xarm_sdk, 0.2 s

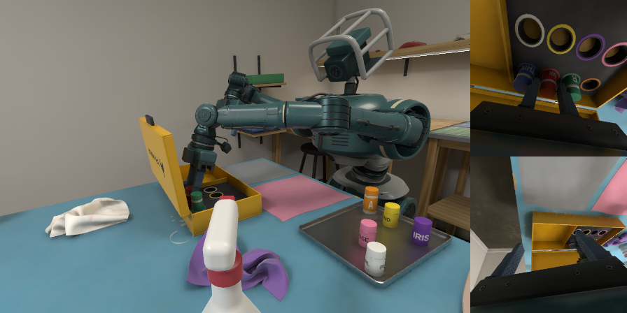R 466 -185 167, 46 21 -86, -43 90 0, 100. L 657 45 62, 34 2 -94, -6 100 0, 34. Base. Camera 792 669 338, -38 -88 -29, -91 41 -6
right.set_servo_cartesian([466.1, -185.0, 166.8, -179.8, 30.2, -154.6])
right.set_gripper_position(772)
left.set_servo_cartesian([657.0, 44.8, 61.9, -179.8, 19.8, -176.4])
left.set_gripper_position(263)
base.move(0.0, 0.0, 0.0)

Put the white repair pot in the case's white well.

left.set_servo_cartesian([656.7, 45.1, 78.8, -179.8, 19.8, -176.4])
